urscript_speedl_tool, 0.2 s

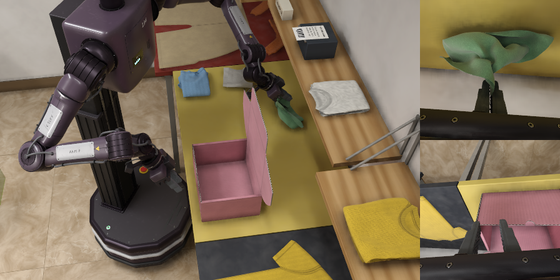R -116 1226 888, 52 85 -8, -7 13 99, 31. L 308 1298 1371, 72 69 10, -13 -1 99, 2. Base. Camera 1397, -1 75 66, 100 1 0

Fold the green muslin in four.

speedl(in_tool([0.000, 0.000, 0.000, 0.00, 0.00, 0.00]), a=5) # right
rq_move(184) # right
speedl(in_tool([0.032, 0.061, -0.151, 0.25, 0.19, 0.24]), a=5) # left
rq_move(255) # left
set_base([0.000, 0.000, 0.00])
